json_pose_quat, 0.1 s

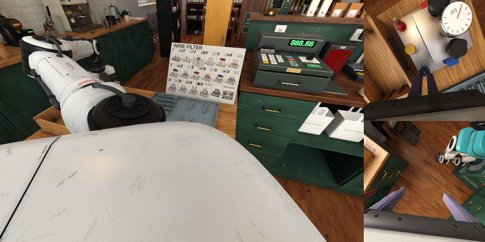R 360 -421 420, 0 0 -100, 0 100 0, 128. L -129 789 72, 0 1 -100, 77 64 0, 13. Base. Head 77 41. Camera 88 83 506, 16 73 -66, 98 -22 0
{"right": {"position": [0.360, -0.421, 0.420], "rotation": [0.000, 0.001, 1.000, 0.000], "gripper": 0.128}, "left": {"position": [-0.129, 0.789, 0.072], "rotation": [0.001, -0.422, -0.907, -0.003], "gripper": 0.013}, "base": [0.000, 0.000, 0.000], "head": [1.350, 0.721]}

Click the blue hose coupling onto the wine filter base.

{"right": {"position": [0.360, -0.421, 0.419]}, "left": {"position": [-0.129, 0.789, 0.073], "rotation": [0.001, -0.422, -0.907, -0.002], "gripper": 0.030}}
